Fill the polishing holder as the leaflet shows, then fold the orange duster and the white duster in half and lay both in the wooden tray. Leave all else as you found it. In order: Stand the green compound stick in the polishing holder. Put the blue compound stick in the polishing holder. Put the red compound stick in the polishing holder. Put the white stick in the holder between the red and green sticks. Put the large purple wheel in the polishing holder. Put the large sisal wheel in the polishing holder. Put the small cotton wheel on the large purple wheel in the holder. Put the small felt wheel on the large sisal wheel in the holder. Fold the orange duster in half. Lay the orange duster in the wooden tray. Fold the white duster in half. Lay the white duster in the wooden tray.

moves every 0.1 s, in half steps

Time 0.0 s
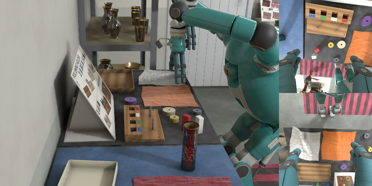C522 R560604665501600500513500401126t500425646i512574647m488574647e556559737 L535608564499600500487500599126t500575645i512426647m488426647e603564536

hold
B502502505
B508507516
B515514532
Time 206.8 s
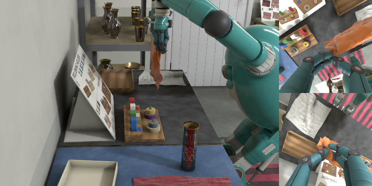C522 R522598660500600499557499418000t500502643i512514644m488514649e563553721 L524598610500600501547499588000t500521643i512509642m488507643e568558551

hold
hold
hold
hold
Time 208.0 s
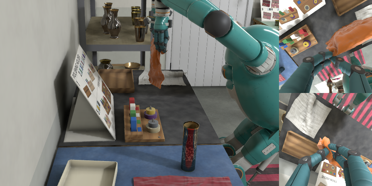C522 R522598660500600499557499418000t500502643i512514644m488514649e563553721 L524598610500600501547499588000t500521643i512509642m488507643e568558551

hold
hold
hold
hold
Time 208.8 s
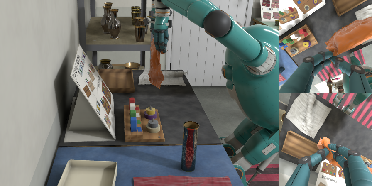C522 R522598660500600499557499418000t500502643i512514644m488514649e563553721 L524598610500600501547499588000t500521643i512509642m488507643e568558551

hold
hold
hold
hold
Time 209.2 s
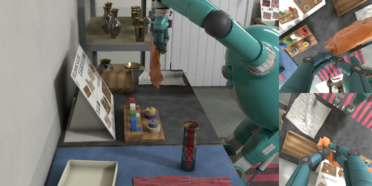C522 R522598660500600499557499418000t500502643i512514644m488514649e563553721 L524598610500600501547499588000t500521643i512509642m488507643e568558551

hold
hold
hold
hold
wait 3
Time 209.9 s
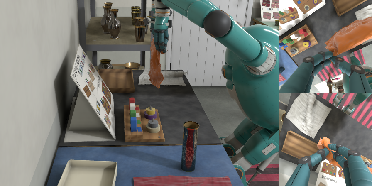C522 R522598660500600499557499418000t500502643i512514644m488514649e563553721 L524598610500600501547499588000t500521643i512509642m488507643e568558551

hold
R474514506 L477514490
R452526501 L454526494
R435540496 L438540496
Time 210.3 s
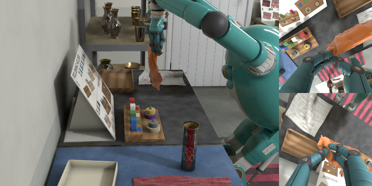C522 R516601659500600499557499418000t500502643i512514644m488513649e561555718 L518601610500600500547499588000t500520643i512509642m488507643e566559553

R434548494 L435548499
R452556495 L453556499498500501500
R475556497e487524493 L476556499
R492542499e494512502 L494542499
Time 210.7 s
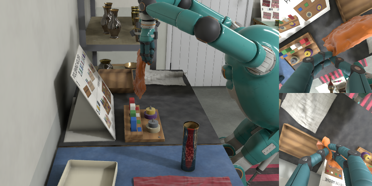C522 R507611658500600500556500417000t500502643i512514644m488512648e557562712 L510611610500600500547500588000t500520643i512509642m488507643e560564556

R500530500e498506507 L502530499
R510536502e498506517 L510536500
R521550504 L520552499
R534556504 L534558501
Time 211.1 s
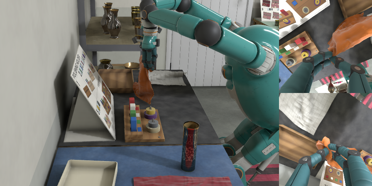C522 R510619658500600500556500417000t500502643i512514644m488512648e556563716 L513619610500600500547500588000t500520643i512509642m488507643e561566553

R547556504 L548556502
R555556504 L555554502
R558554505e506500533 L558554502e516506475
R559554504e506500526 L560554501
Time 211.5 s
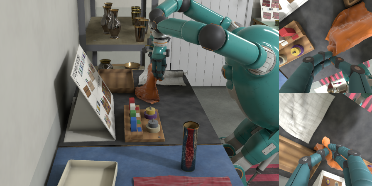C522 R522630659500600500556500417000t500502643i512514644m488512648e557565723 L524630611500600500547500588000t500520643i512509642m488507643e563569547

R561552505e504502525 L561552502
R561552505e503506523 L561554502
R561550505e502506519 L562552504
R561550505499500498500e501506514 L561550502
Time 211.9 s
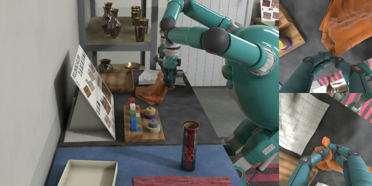C522 R535641659500600500556500417000t500502643i512514644m488512648e558565728 L537641611500600500547500588000t500520643i512509642m488507643e566571543

R559548504e501504514 L559546504
R559546504e499506506 L558546502
R558544505e498506504 L558544502
R555540504e497506500 L557540503
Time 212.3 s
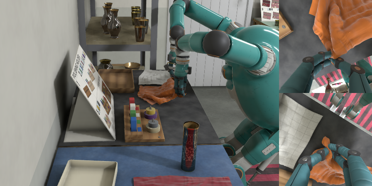C522 R547650660500600500556500417000t500502643i512514644m488512648e558566729 L550650612500600500547500588000t500520643i512509642m488507643e566573541

R554538503e497502497 L554536503
R549534504e496506495 L550534501
R544528503e496506495 L544528500500500500500
R535522502e496504495 L535522502
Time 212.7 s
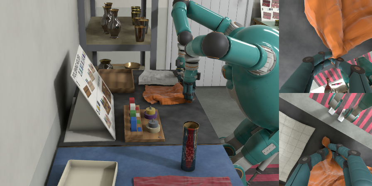C522 R557656660500600500556500417000t500502643i512514644m488512648e557567729 L559656612500600500547500588000t500520643i512509642m488507643e566574541

R528518503e498502494 L528518503
R518512503 L516512500
L507504499
L502500499
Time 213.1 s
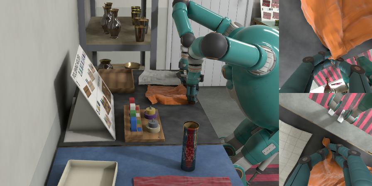C522 R560658661500600500556500417000t500502643i512514644m488512648e557567728 L562658613500600500547500588000t500520643i512509642m488507643e565575542

R500500500
hold
Rt500521486 Lt500481492i500509494
Rt500512491i500489496m500481490 Lt500485495i500501498m500503497
Rt500494499i500497500m500495496 Lt500493500i500485503m500487502
Rt500481502i500503502m500505498 Lt500499502i500476504m500477503
Rt500479503i500505503m500507499 Lt500502502i500474504m500477503
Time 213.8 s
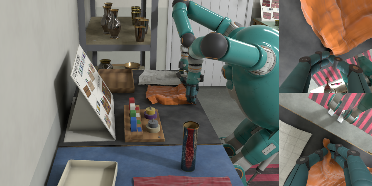C522 R560658661500600500556500417000t500496643i512513645m488511646e557567728 L562658613500600500547500588001t500516644i512498644m488498644e565575542

Rt500481502m500509500 Lm500484502
Rt500492501m500505500 Lt500502501i500492501
Rt500499500i500501500m500501500
Rt500497500i500505500m500504500 Lt500505500i500496500m500495500
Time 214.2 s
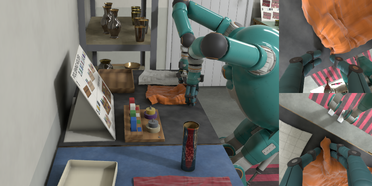C522 R560658661500600500556500417022t500479646i512518647m488518646e557567728 L562658613500600500547500588021t500519645i512481646m488482646e565575542

Rt500496500i500506500m500505500 Lt500506500i500495500m500494500
Rm500505500
Li500497500
R500496500 L500496500
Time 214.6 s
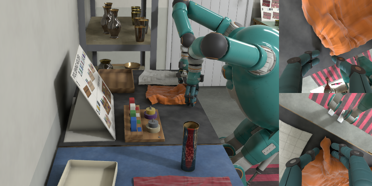C522 R560658661500600500556500417030t500475646i512523647m488523646e557567728 L562658613500600500547500588031t500525645i512477646m488477646e565575542

R497480500 L497480500
R494460499500502500500 L493460501500502500500
R492452499500508500500 L488454502500508500500
R489458499500516500500 L483458504498516501500
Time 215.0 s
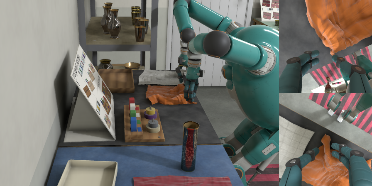C522 R559651661500600500554500416031t500475646i512524647m488524646e559564730 L561651613500600500549500587032t500525645i512476647m488476646e567572541

R486474498499526498500 L477474506497526503500
R484490500499534498500e507488502 L475490507496534501500
R487498500497538500500 L474500506496538501500
R487500497497538500500 L474500506497538503500e490498513
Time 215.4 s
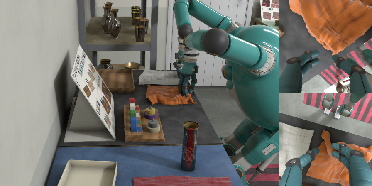C522 R556648660500600499533499406031t500475646i512524647m488524646e560562730 L556648614498600497568503573032t500525645i512476647m488476646e565572543

R487500500497536500500 L475500507497538505500e490496513
R487500500497536500500 L473500509497538505500e490498513
R487502500497538500500 L473502509498538504500
R489502499497538500500 L474502506498536504500
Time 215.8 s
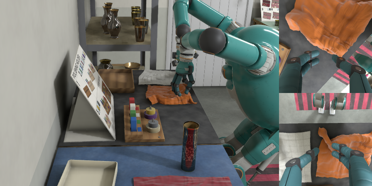C522 R553648660500600497505497400031t500475646i512524647m488524646e561561731 L550648616494600496586507551032t500525645i512476647m488476646e563572545

R489500499497538500500 L474502506498536504500
R487500500498538501500 L475500507498538504500
R487500500498536501500e505490496 L475500507498538504500
R487500497497536500500e505488493 L477502506498536504500
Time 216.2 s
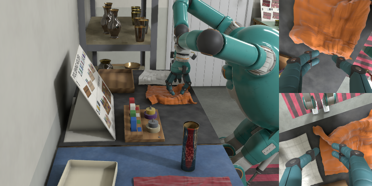C522 R550648660499600495477495403031t500475646i512524647m488524646e561560731 L544648617490599497596510525032t500525645i512476647m488476646e562573546

R487500497497536500500 L477502506500536503500
R489500499498538501500 L478500505501532504500
R487502500498538501500 L487500503500518503500
R489500499498536501500
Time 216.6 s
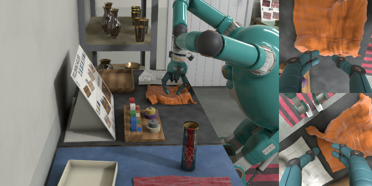C522 R548648660497600495451494413031t500475646i512524647m488524646e562559730 L540648618488599499599512504032t500525645i512476647m488476646e561574546

R489500499498536501500
R489500499497538503500e507488492 L500500500
R487500500497538503500e505488491 Le503494500
R489500499498536501500e502490490
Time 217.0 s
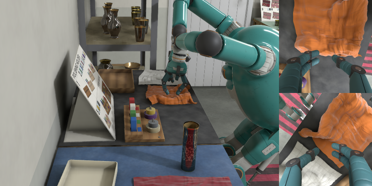C522 R545648659494600494429492431031t500475646i512524647m488524646e563557728 L540648618487599499599513504032t500525645i512476647m488476646e561574547

R487500497498536501500e501492489
R487500497498536501500e498502494
R489500499498538501500e493512501
R487502500500538503500
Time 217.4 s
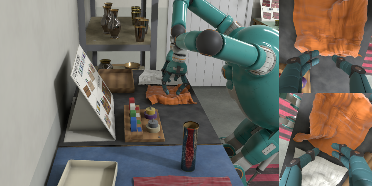C522 R542648659492600495412491453031t500475646i512524647m488524646e562557727 L540648618488599499599512504032t500525645i512476647m488476646e561573547

R487500500500536503500
R489500499498536501500 L500500500500502500500
R487500497498538501500 L500500500
R489500499500536503500
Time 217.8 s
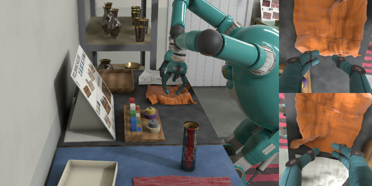C522 R539648659489599498403489480031t500475646i512524647m488524646e562556725 L540648618487599499599513503032t500525645i512476647m488476646e561573547

R490500498500532503500e495508497
R492500499500528503500e492514499
hold
R496500498502506499500
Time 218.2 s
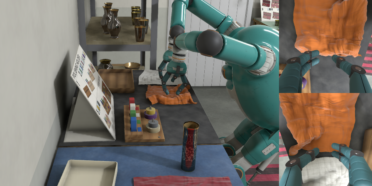C522 R538648659487599499401487498031t500475646i512524647m488524646e561558725 L540648618488599500599512503032t500525645i512476647m488476646e562574546

hold
L501500502498500501500
hold
R503502500 L500502500
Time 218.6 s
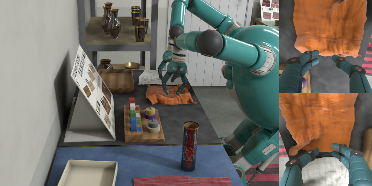C522 R538648659487599499401487499031t500475646i512524647m488524646e561558725 L540648618488599500599512504032t500525645i512476647m488476646e562574546

R516510510502506499500 L501514502498502501500
R529518520502510499500 L501526502497504500500
R529526520502510499500 L501532502499504498500
R521530514502508499500 L500528500500504500500
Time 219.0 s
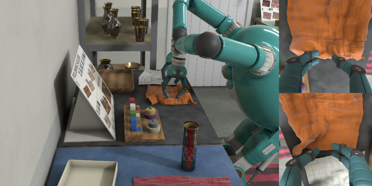C522 R543652662488599500401488506031t500475646i512524647m488524646e561558726 L540654619488599500599512501032t500525645i512476647m488476646e560576547

R512530508 L502526499
R504526505e495506494 L502522499
R500524500e494506492 L500520500
R500520500e494508492 L500518500
